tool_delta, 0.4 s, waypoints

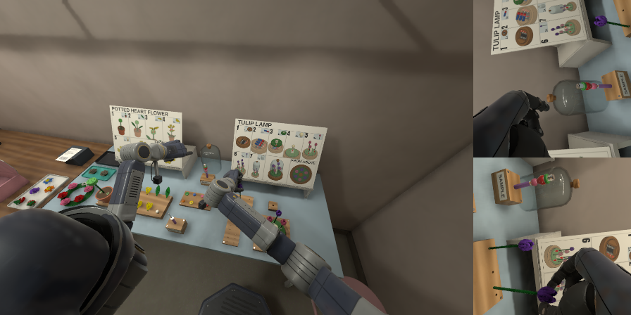R 16 594 410, 59 79 19, -31 -1 95, 9, tips 15 29 124, 15 63 125, 7 44 67, -9 40 59, -21 40 54. L -268 517 523, -27 77 58, -91 0 -42, 72, tips 15 12 123, 16 -105 124, 6 -44 75, -10 -40 66, -22 -39 60. Base. Camera 1572, 0 71 71, 100 0 0

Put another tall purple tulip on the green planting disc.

R477413482499500501491t501512497i502488497m500501496r499501498l500501498 L500500500500500500499t500500500i500500500m500500500r500500500l501500500 B500500500
